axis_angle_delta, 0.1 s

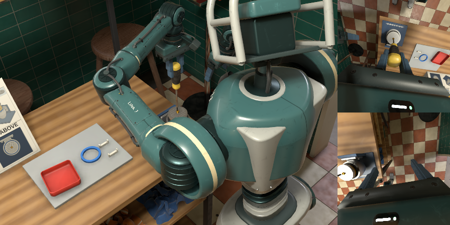R 447 -298 194, 28 3 -96, 8 -100 0, 90. L 436 -91 317, -2 0 -100, 5 100 0, 29. Base. Camera -403 612 1172, 57 -45 -69, -66 -75 -5

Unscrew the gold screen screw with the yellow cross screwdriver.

right position: 0.0 0.0 0.0
left position: 0.0 -0.1 0.0; rotation: 0.00 0.00 -1.00 27.5; gripper: 0.0
base: 0.0 0.0 0.0
